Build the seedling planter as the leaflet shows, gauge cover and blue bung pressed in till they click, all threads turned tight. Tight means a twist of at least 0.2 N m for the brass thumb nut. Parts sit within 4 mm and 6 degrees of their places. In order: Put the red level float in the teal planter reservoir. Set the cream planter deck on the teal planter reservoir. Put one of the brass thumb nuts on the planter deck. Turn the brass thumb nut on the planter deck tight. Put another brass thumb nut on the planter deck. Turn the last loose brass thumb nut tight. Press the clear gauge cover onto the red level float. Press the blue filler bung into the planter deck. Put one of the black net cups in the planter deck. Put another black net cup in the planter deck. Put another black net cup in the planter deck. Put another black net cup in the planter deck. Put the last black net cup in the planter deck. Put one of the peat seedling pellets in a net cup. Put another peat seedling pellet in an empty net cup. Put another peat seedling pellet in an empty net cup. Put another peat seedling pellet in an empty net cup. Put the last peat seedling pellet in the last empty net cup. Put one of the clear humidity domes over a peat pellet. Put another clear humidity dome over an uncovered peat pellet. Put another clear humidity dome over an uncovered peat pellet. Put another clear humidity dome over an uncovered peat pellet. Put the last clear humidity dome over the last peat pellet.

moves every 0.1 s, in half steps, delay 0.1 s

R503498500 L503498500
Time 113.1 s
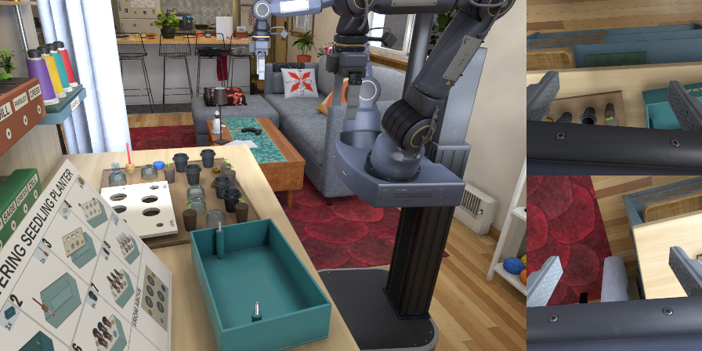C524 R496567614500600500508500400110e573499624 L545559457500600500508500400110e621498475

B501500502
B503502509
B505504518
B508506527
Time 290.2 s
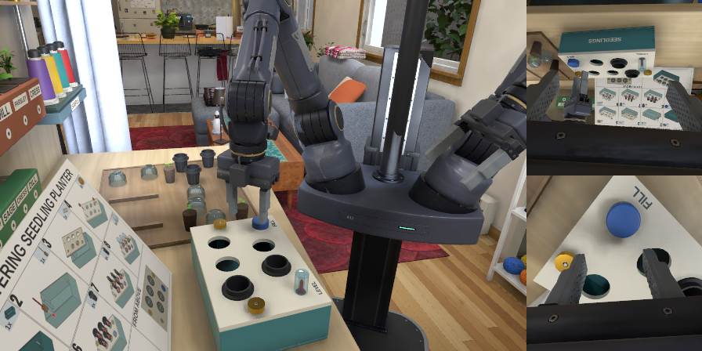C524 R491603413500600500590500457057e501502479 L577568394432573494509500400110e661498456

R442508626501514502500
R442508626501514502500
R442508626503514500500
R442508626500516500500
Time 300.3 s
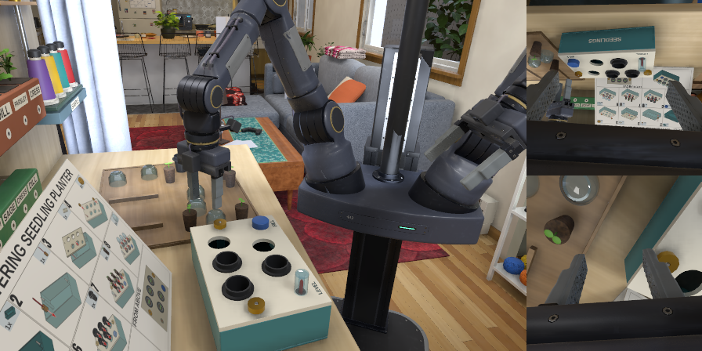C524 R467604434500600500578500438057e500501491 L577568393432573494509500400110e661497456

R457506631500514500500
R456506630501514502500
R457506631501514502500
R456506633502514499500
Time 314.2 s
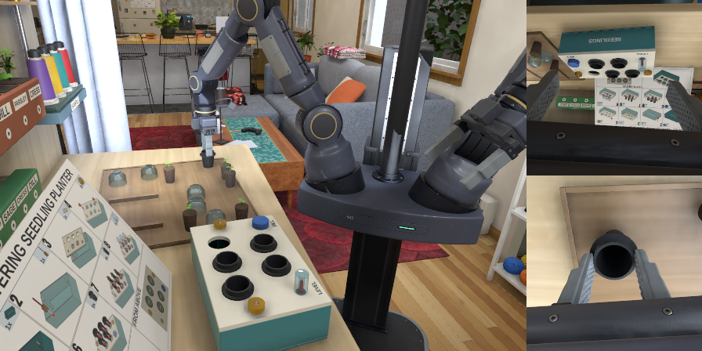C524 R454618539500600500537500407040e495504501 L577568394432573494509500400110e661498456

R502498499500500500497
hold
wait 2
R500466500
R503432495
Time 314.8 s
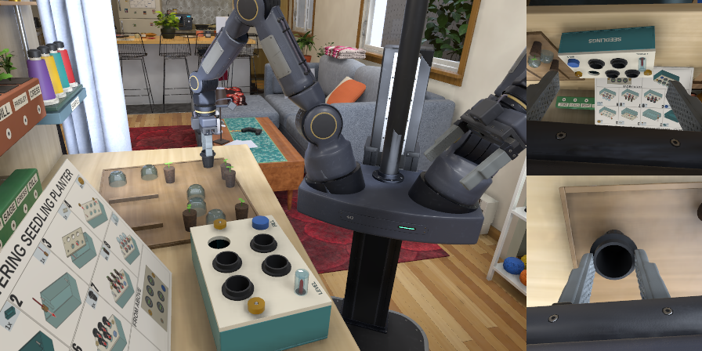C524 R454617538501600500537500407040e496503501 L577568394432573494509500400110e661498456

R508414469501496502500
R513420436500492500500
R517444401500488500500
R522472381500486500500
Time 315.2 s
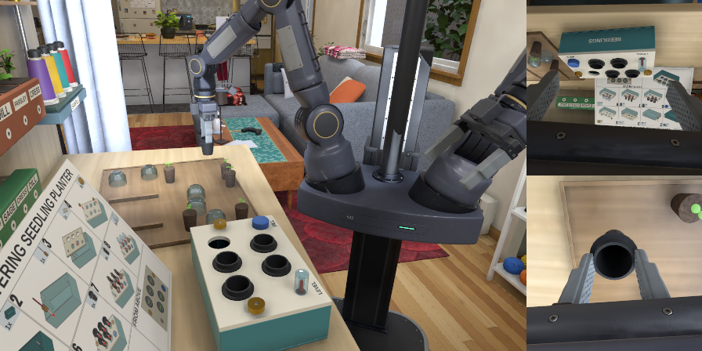C524 R455603532500600500539500408040e511497504 L577568394432573494509500400110e661498456

R524488369499484498500
R524490369499484498500
R524490366499484498500
R524490366500484500500
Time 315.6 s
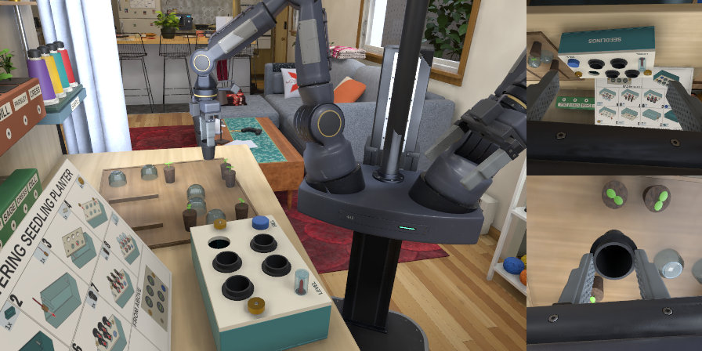C524 R460598506500600501549501413040e523495510 L577568394432573494509500400110e661498456

R524490366500484500500
R524490366497484500500
R523490370497484500500
R523490367499484498500
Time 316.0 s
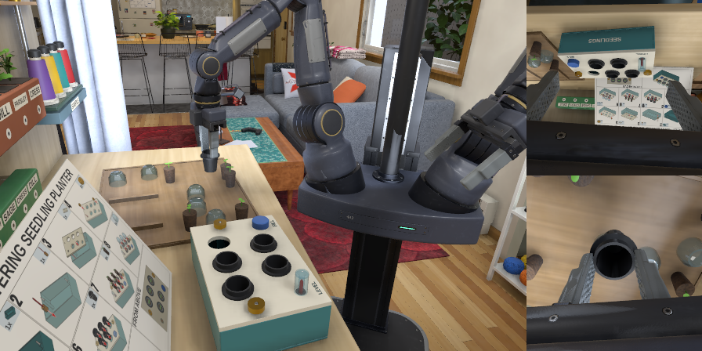C524 R466596475500600501560501420040e520496511 L577568394432573494509500400110e661498456

R523490364499482498500
R524490366499482498500
R524490369497484500500
R523488370497484500500
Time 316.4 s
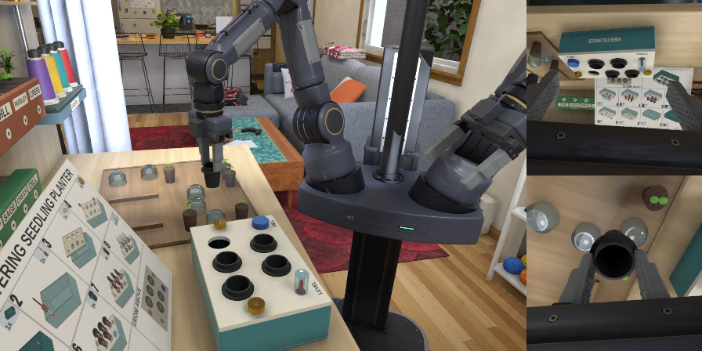C524 R471594448500600501570501428040e508498502 L577568394432573494509500400110e661498456

R524488369497484500500
R524490369500484500500
R524490369500484500500
R522490373498484501500
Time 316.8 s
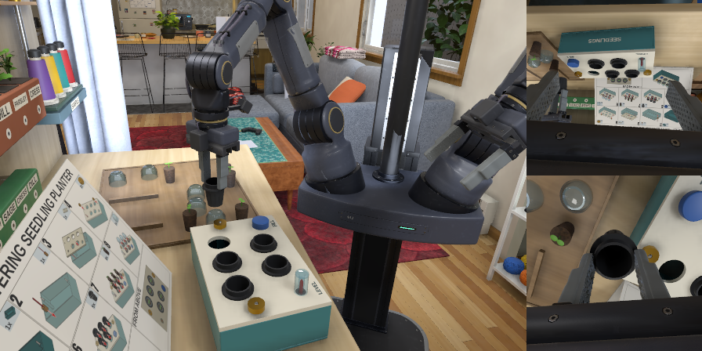C524 R475592424500600501576500435040e500501490 L577568394432573494509500400110e661498456

R518490398498486501500e470530428
R516492423497490500500
R507496459
hold
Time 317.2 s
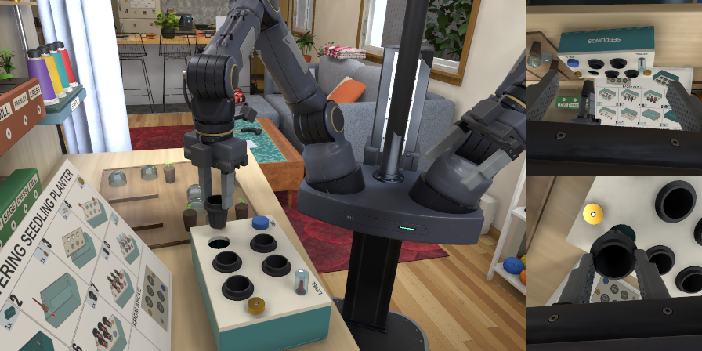C524 R479591400500600501582500443040e493508473 L577568393432573494509500400110e661497456

hold
hold
hold
hold
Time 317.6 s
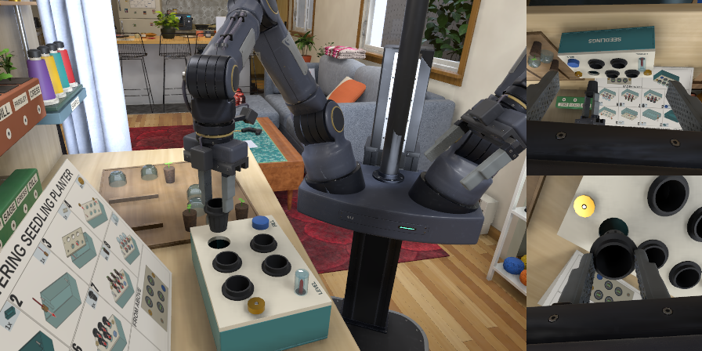C524 R479591400500600500582500443040e493508473 L577568394432573494509500400110e661497456

R501498504
hold
hold
hold
R501520502
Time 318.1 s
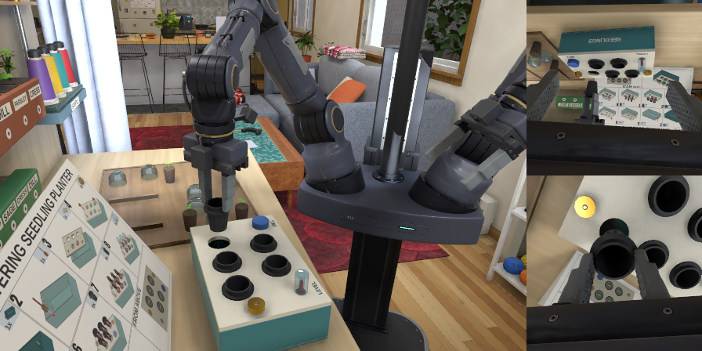C524 R479591400500600500582500443040e493508473 L577568394432573494509500400110e661497456

R501542502
R500556503
R500554503
R501552504
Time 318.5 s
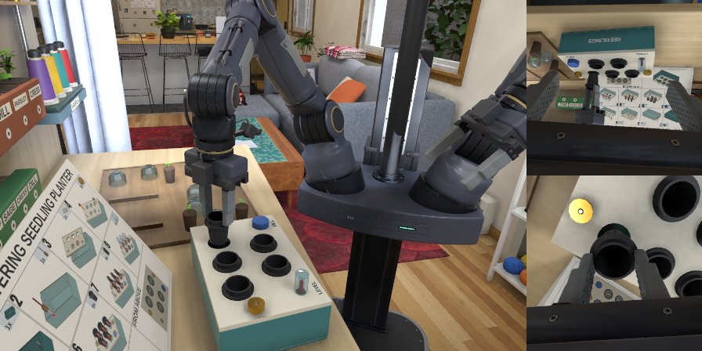C524 R479601400500600500583500444040e491510470 L577568393432573494509500400110e661497456

R501544502500500500500
R501534502
R501524502500500500512
R501512502
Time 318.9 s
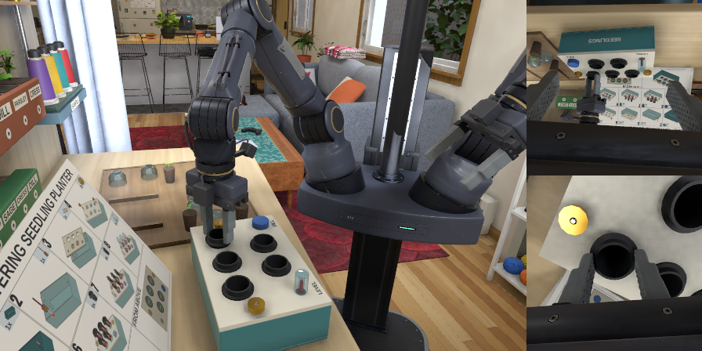C524 R479609400500600500583500444040e490512468 L577568393432573494509500400110e661497456

hold
hold
hold
hold
R498470507
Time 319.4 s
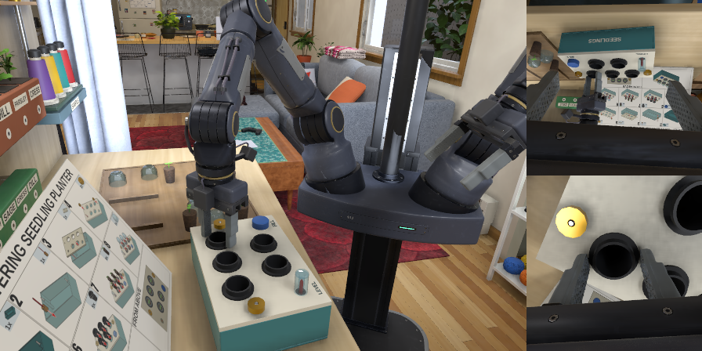C524 R479609400500600500582500443052e490512467 L577568394432573494509500400110e661497456

R492446518500500500496
R478450545
R463476574
R452494591
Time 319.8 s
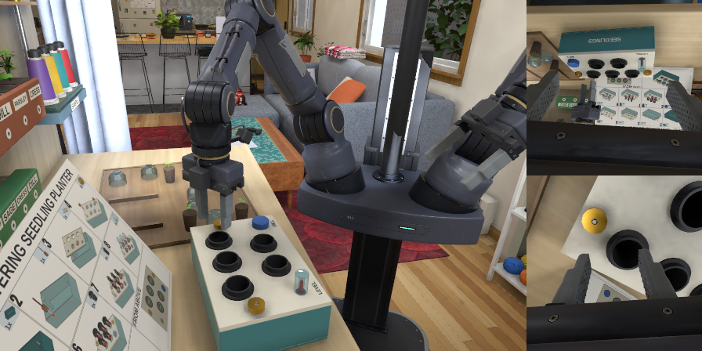C524 R476601406500600500583500444048e491509473 L577568394432573494509500400110e661497456

R450502593
R452506594
R453508593
R452510594
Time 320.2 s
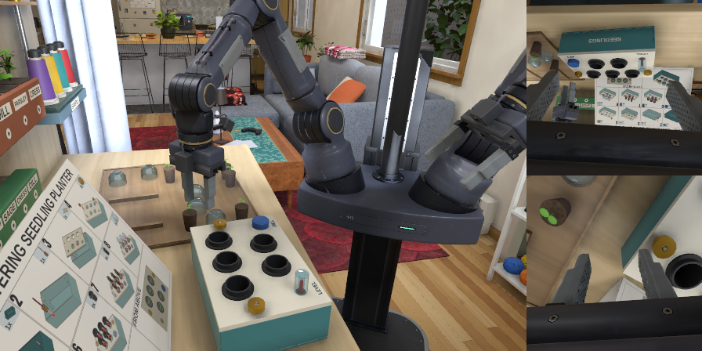C524 R464602427500600500583500444048e494504488 L577568394432573494509500400110e661497456

R455516589
R470530563
R483540536
R495530515
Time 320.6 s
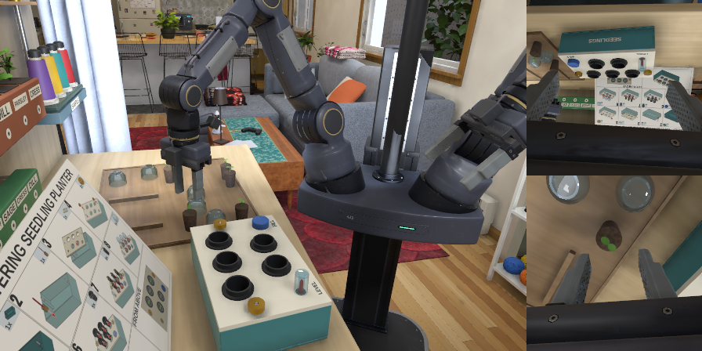C524 R457608440501600500583500444048e495504491 L577568394432573494509500400110e661497456

hold
hold
R503498500
hold
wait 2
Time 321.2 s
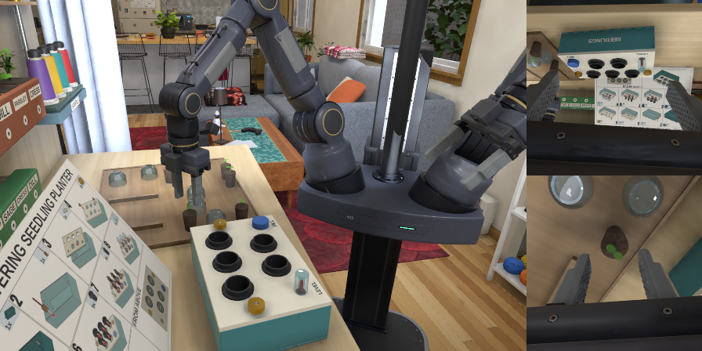C524 R457610441500600500582500443048e494504491 L577568394432573494509500400110e661497456

R503498500
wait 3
R501522502
R500544500
R500550500
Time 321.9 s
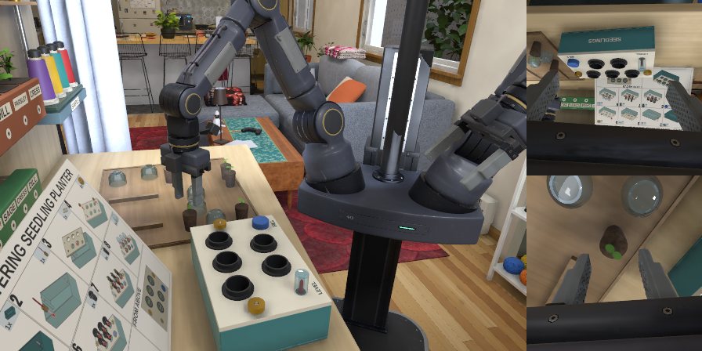C524 R457613441500600500582500443048e492506489 L577568394432573494509500400110e661497456

R500536503
R501518504
hold
hold
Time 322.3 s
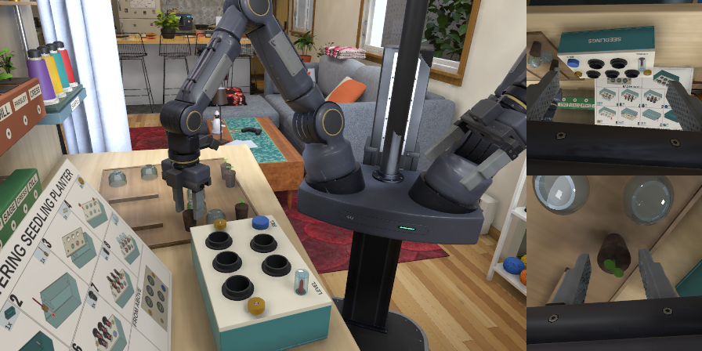C524 R457619441501600501583500444048e490507487 L577568394432573494509500400110e661497456

R502498499500500500497
hold
R501498502
R501498502498500501496
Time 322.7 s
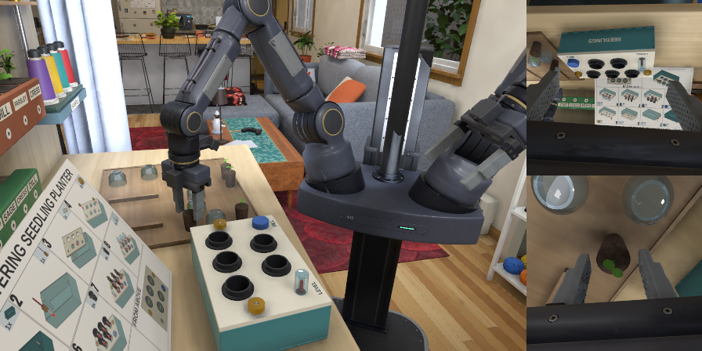C524 R457619440501600501583500444047e489507487 L577568393432573494509500400110e661497456

hold
R501498502500500500497
hold
R503498503500500500497
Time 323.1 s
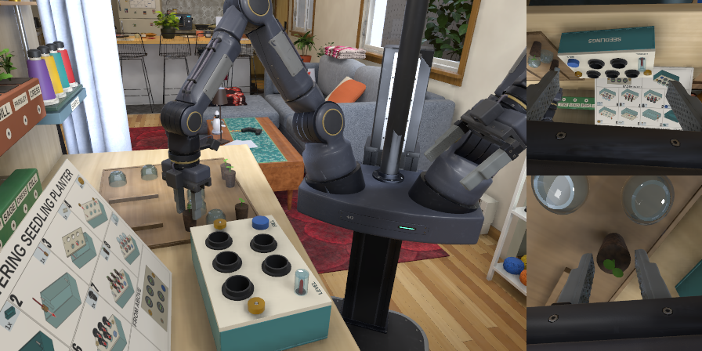C524 R457619440500600500583500444041e490507487 L577568394432573494509500400110e661497456

hold
R501498502500500500497
hold
R501500502500500500497
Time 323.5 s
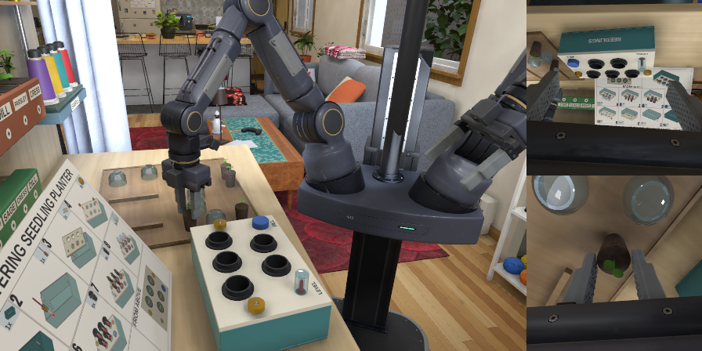C524 R457619441500600500583500444035e490507487 L577568394432573494509500400110e661497456

hold
hold
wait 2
R501464502
R503428500
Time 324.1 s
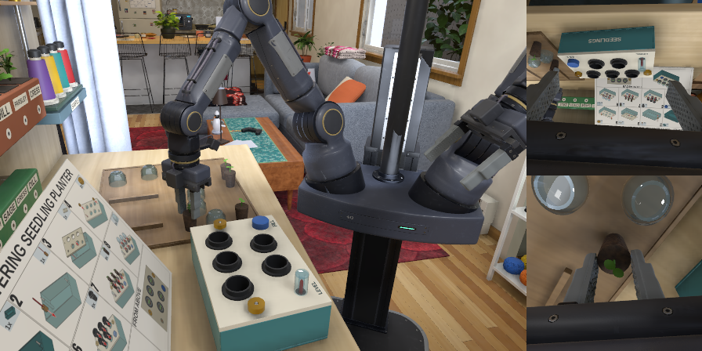C524 R457619441501600501583500444033e490507487 L577568393432573494509500400110e661497456

R506400492
R513396475500498500500
R528418437500492500500
R544448401500486500500
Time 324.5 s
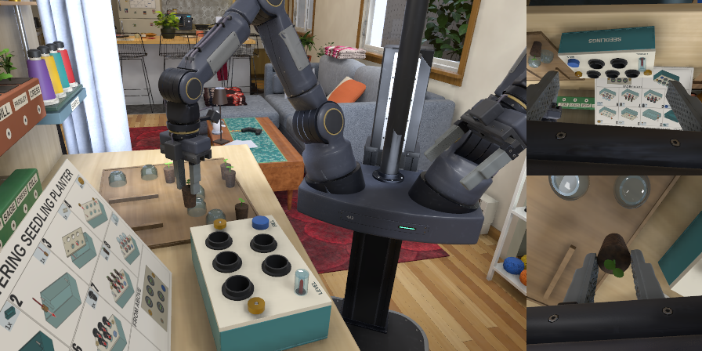C524 R460598435500600500584500445033e497502492 L577568394432573494509500400110e661497456

R556472381500486500500e471520448
R558482374500486500500
R558488374500486500500
R556488375500486500500
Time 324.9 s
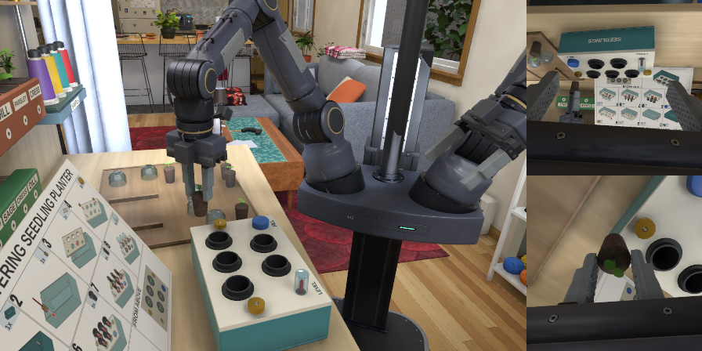C524 R471594409500600501589500454033e492507479 L577568393432573494509500400110e661497456

R558488374498486501500
R558488374498486501500
R558488377500486500500
R554488382499486498500
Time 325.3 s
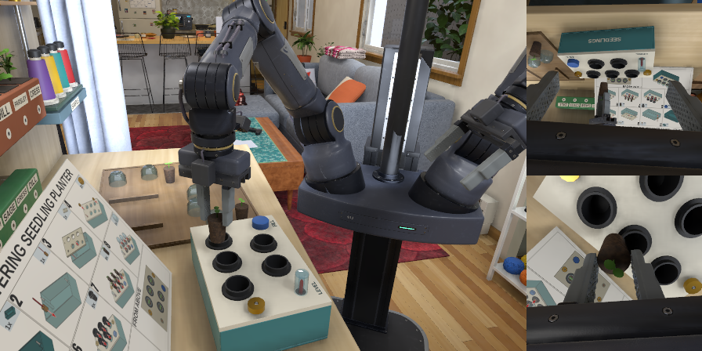C524 R483591383500600501593501463033e492515458 L577568393432573494509500400110e661497456

R547490401497488500500
R534492426498492501500
R519494460498496501500
R507498486
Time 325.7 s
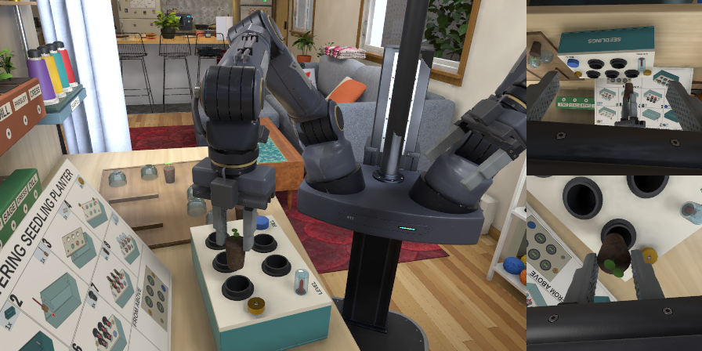C524 R491590367500600501595500469033e496522444 L577568393432573494509500400110e661497456

hold
hold
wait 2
R500498503
R498498504
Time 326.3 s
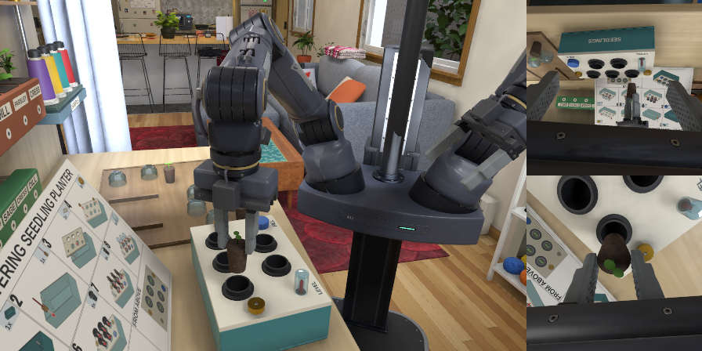C524 R491590367500600500595500469033e496522444 L577568393432573494509500400110e661497456

hold
hold
hold
R501518502
R504538502
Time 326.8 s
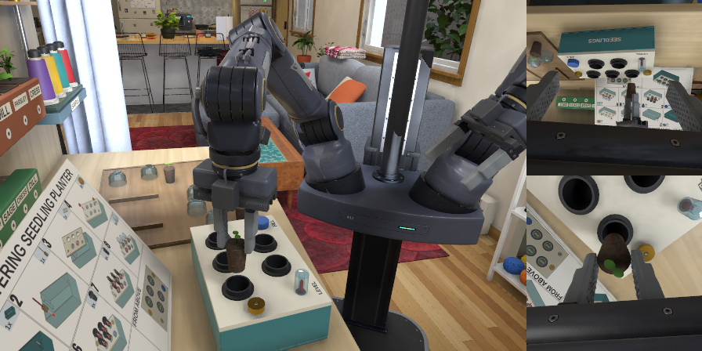C524 R491590367500600500595500469033e496522444 L577568393432573494509500400110e661497456

R503552503
R501554502
R500548503
R501538502
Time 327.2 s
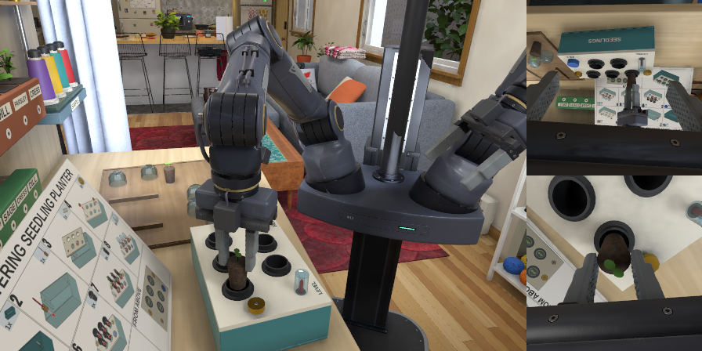C524 R491601367500600500595500469033e494525443 L577568393432573494509500400110e661497456

R501530502
R501522502500500500511
R500512503
hold
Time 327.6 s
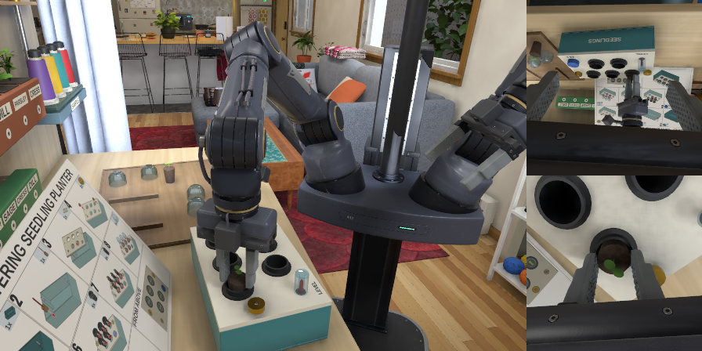C524 R491607367500600501595500469033e494526442 L577568393432573494509500400110e661497456

hold
hold
hold
hold
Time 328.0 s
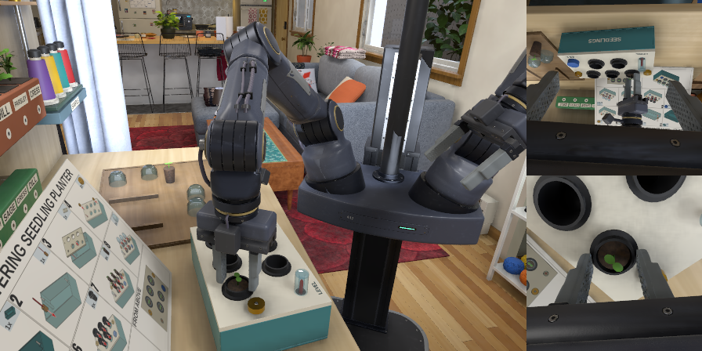C524 R491607367500600501595500469044e494526442 L577568394432573494509500400110e661497456

hold
R499468508
R500444521500500500504e497478527
R500446561
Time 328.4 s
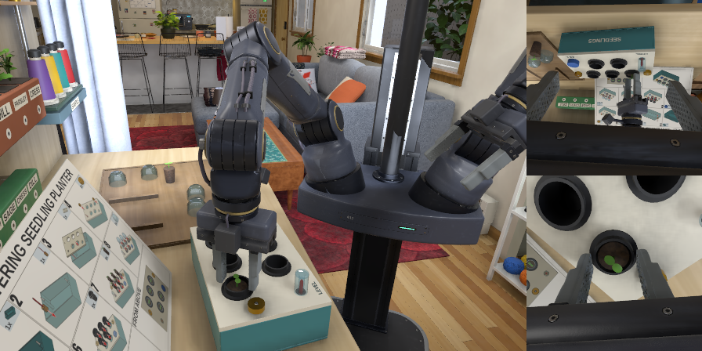C524 R491606367500600501595500469044e494526442 L577568393432573494509500400110e661497456

R497474600
R496492622
R497502632
R497508629
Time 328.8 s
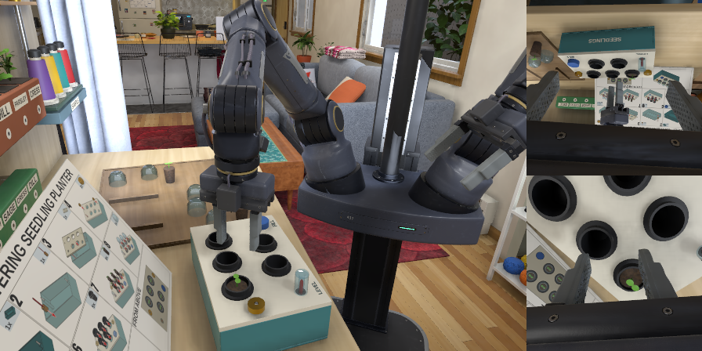C524 R490599385500600500595500469048e492515459 L577568394432573494509500400110e661498456

R497510629
R497510632
R497508632
R497508629
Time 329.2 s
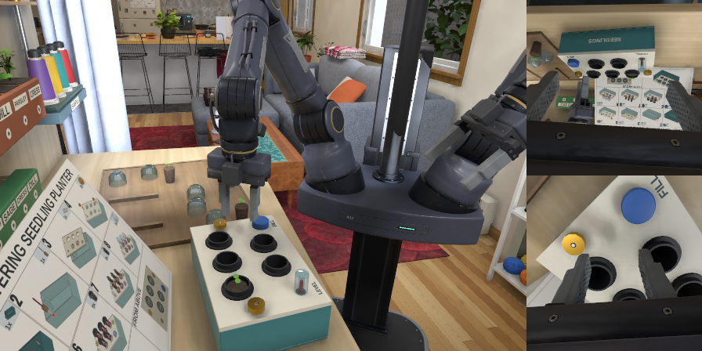C524 R489601415500600500595500469048e497503485 L577568394432573494509500400110e661497456

R497508626
R497510629
R498516620
R498532586
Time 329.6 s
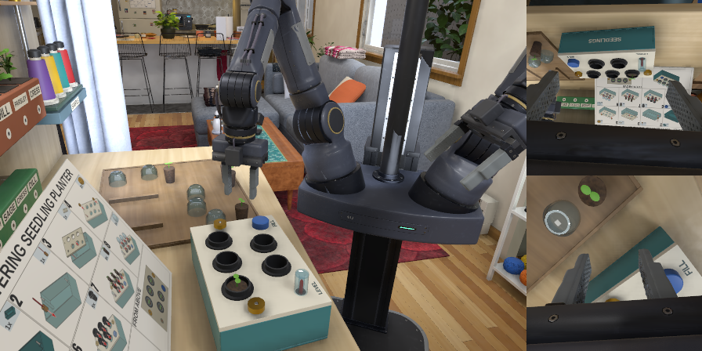C524 R488603441500600500595500469048e508498502 L577568394432573494509500400110e661497456

R499542548
R500532518
hold
hold
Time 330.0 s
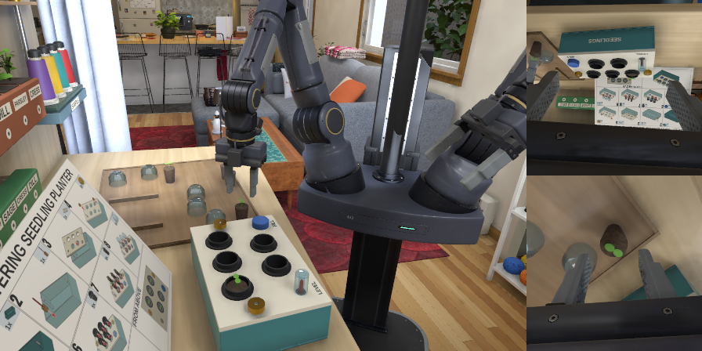C524 R487610450500600500595500469048e509498503 L577568393432573494509500400110e661497456

hold
R501522502
R501546502
R500550503
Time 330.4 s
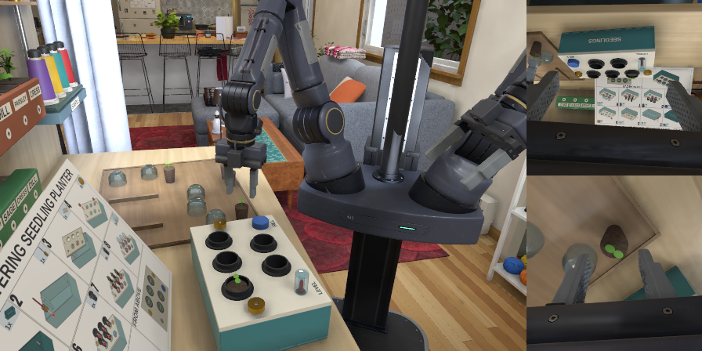C524 R488613450500600501595500469048e506499500 L577568394432573494509500400110e661497456

R498536501
R501516502
hold
R501498502
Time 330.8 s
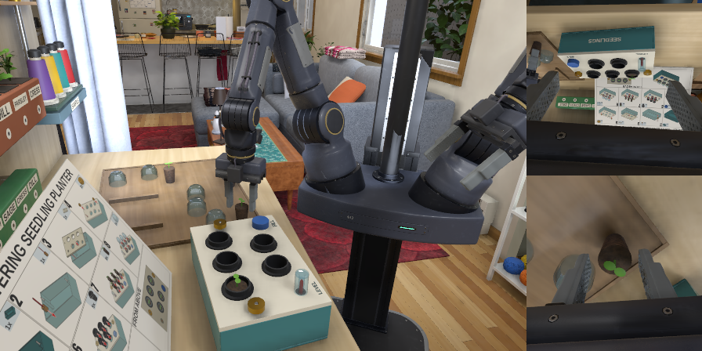C524 R487619450500600501595500469048e502500496 L577568394432573494509500400110e661497456

R501498502500500500497
R501500502500500500496
hold
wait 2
R501498502500500500497
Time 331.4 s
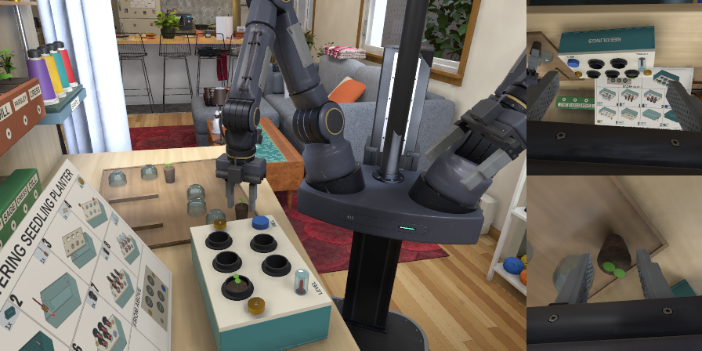C524 R487619450500600501595500469044e502500496 L577568394432573494509500400110e661497456

hold
R500498500498500501497
hold
R501498502500500500497
